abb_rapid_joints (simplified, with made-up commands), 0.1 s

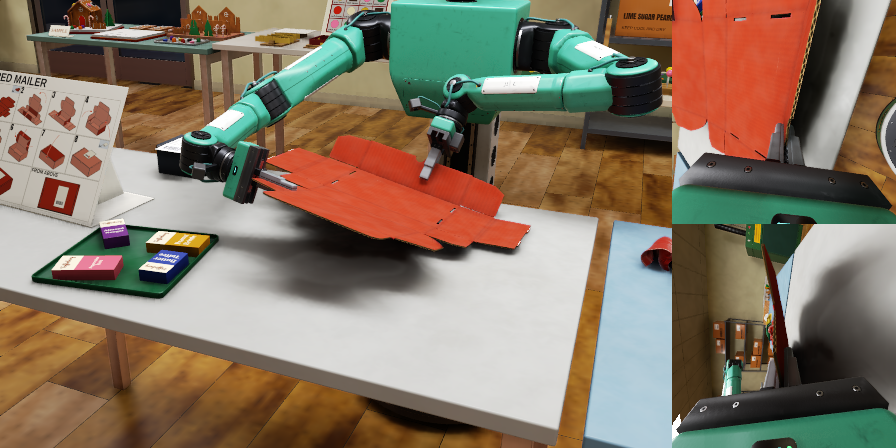R joints 70 20 -57 37 137 -76 -18, 813 -113 121, 5 98 -19, 32 -20 -93, 3. L joints 89 32 -104 137 38 -82 23, 467 51 65, 60 -19 -77, -79 -8 -60, 3. Torso joints 543. Base. Camera 1884 459 567, -84 -37 -39, -41 91 0
T_ROB_R: MoveAbsJ [69.7,20.1,-57.0,36.5,137.2,-75.8,-17.7], v10, fine, tool0;
T_ROB_R: g_MoveTo 2.6;
T_ROB_L: MoveAbsJ [88.9,31.9,-104.1,137.1,38.5,-82.4,23.2], v10, fine, tool0;
T_ROB_L: g_MoveTo 2.7;
Set_torso [543.1];
Set_base [0.0,0.0,0.0];

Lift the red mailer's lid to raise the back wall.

T_ROB_R: MoveAbsJ [63.8,23.6,-50.6,46.7,137.9,-73.8,-33.4], v500, fine, tool0;
T_ROB_R: g_MoveTo 0.2;
T_ROB_L: MoveAbsJ [88.6,28.0,-106.1,134.8,38.7,-86.2,22.3], v200, fine, tool0;
T_ROB_L: g_MoveTo 0.0;
